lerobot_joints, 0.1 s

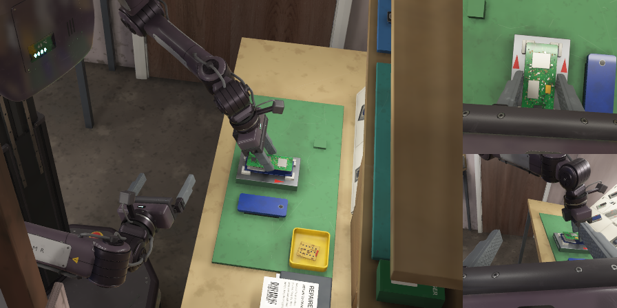R joints 26 28 -43 76 -75 34 162, 382 26 176, -28 96 -7, 90 29 32, 110. L joints -10 27 -9 107 -13 -70 -121, 478 302 65, 42 21 -88, 45 -89 0, 45. Torso joints 885. Base. Camera 1054 -736 1369, -37 56 -74, 82 58 3
{"right_j1.pos": 25.8, "right_j2.pos": 27.7, "right_j3.pos": -42.5, "right_j4.pos": 76.3, "right_j5.pos": -74.8, "right_j6.pos": 34.4, "right_j7.pos": 162.0, "right_grip.pos": 100, "left_j1.pos": -10.3, "left_j2.pos": 26.8, "left_j3.pos": -8.6, "left_j4.pos": 106.9, "left_j5.pos": -12.9, "left_j6.pos": -69.8, "left_j7.pos": -121.4, "left_grip.pos": 41, "t1.pos": 885.3, "forward.pos": 0.0, "left.pos": 0.0, "turn_left.pos": 0.0}

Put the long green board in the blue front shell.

{"right_j1.pos": 25.9, "right_j2.pos": 27.7, "right_j3.pos": -42.5, "right_j4.pos": 76.3, "right_j5.pos": -74.8, "right_j6.pos": 34.4, "right_j7.pos": 162.0, "right_grip.pos": 100, "left_j1.pos": -10.0, "left_j2.pos": 27.3, "left_j3.pos": -9.7, "left_j4.pos": 105.8, "left_j5.pos": -12.2, "left_j6.pos": -68.7, "left_j7.pos": -121.1, "left_grip.pos": 37, "t1.pos": 885.3, "forward.pos": 0.0, "left.pos": 0.0, "turn_left.pos": 0.0}
